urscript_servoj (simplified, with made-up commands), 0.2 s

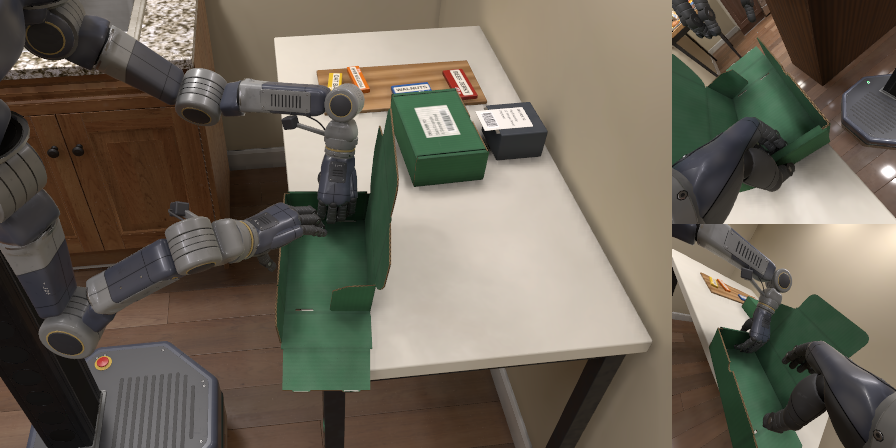R joints 32 11 -19 117 45 -82 -37, 470 -153 150, 31 24 -92, 73 56 39, 80, tips 15 0 124, 21 94 126, 4 95 125, -13 95 122, -28 96 106. L joints -1 57 -29 42 48 -94 -74, 553 46 31, -7 25 -97, 14 96 23, 4, tips 16 -37 123, 21 -56 124, 4 -57 124, -12 -56 121, -27 -57 109. Torso joints 655. Base. Camera 456 -930 973, 9 70 -71, 99 -12 0
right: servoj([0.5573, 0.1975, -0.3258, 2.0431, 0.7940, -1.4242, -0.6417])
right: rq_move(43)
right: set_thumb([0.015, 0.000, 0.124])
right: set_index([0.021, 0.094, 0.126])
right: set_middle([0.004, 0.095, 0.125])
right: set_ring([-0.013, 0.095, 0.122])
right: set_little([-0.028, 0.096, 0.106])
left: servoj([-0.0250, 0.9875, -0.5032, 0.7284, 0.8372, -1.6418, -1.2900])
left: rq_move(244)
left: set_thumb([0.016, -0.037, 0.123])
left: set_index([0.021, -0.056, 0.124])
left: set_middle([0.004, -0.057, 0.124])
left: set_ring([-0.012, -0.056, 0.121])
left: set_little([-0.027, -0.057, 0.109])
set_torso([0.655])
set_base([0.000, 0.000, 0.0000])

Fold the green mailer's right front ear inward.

right: servoj([0.7362, -0.0017, -0.1753, 2.0019, 1.1119, -1.4102, -1.0417])
right: rq_move(42)
right: set_little([-0.028, 0.095, 0.107])
left: servoj([-0.0299, 0.9832, -0.5062, 0.7066, 0.8338, -1.6233, -1.3008])
left: rq_move(255)
left: set_thumb([0.019, -0.067, 0.108])
left: set_index([0.020, -0.043, 0.119])
left: set_middle([0.005, -0.050, 0.121])
left: set_ring([-0.012, -0.053, 0.120])
set_base([0.000, 0.000, 0.0003])
